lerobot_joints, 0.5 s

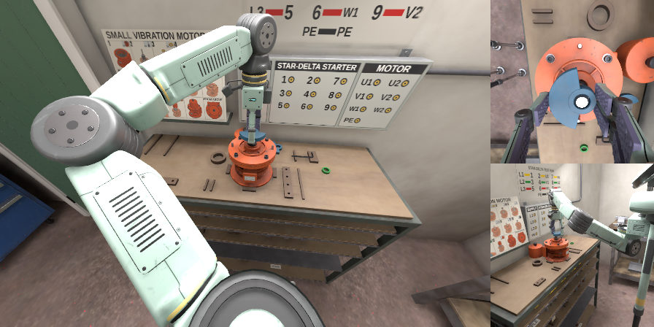R joints -62 117 72 95 60 104 -133, 686 58 211, 0 0 -100, 100 4 0, 61. Torso joints 621. Base. Head 9 43. Camera 238 12 495, 72 11 -68, 15 -99 0
{"j1.pos": -61.8, "j2.pos": 117.3, "j3.pos": 71.9, "j4.pos": 94.6, "j5.pos": 60.4, "j6.pos": 103.7, "j7.pos": -133.2, "grip.pos": 51, "t1.pos": 620.7, "forward.pos": 0.0, "left.pos": 0.0, "turn_left.pos": 0.0, "pan.pos": 8.7, "tilt.pos": 43.2}

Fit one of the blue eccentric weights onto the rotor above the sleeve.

{"j1.pos": -62.5, "j2.pos": 115.3, "j3.pos": 73.9, "j4.pos": 98.2, "j5.pos": 62.1, "j6.pos": 100.8, "j7.pos": -134.3, "grip.pos": 35, "t1.pos": 620.8, "forward.pos": 0.0, "left.pos": 0.0, "turn_left.pos": 0.0, "pan.pos": 8.7, "tilt.pos": 43.2}
